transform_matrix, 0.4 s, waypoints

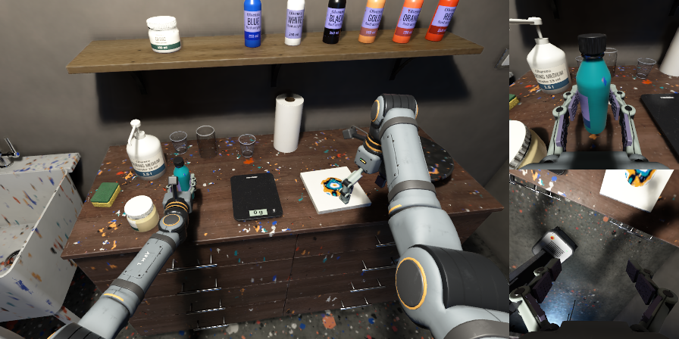R 655 -54 1129, 0 -1 -100, 75 -66 0, 106. L 635 478 1005, 87 45 -17, 46 -89 0, 48. Head 21 42. Camera 134 32 1622, 69 27 -67, 36 -93 0
right matrix: 0.664 0.748 -0.002 0.655 0.748 -0.664 -0.005 -0.054 -0.005 0.002 -1.000 1.129; gripper: 0.106
left matrix: 0.151 0.461 0.875 0.635 0.080 -0.888 0.454 0.478 0.985 0.001 -0.171 1.005; gripper: 0.048
head: 0.368 0.734

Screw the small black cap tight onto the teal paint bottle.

right matrix: 0.664 0.748 -0.002 0.654 0.747 -0.664 -0.004 -0.054 -0.005 0.001 -1.000 1.130
left matrix: 0.138 0.594 0.793 0.626 0.103 -0.804 0.585 0.497 0.985 0.001 -0.172 0.978; gripper: 0.039
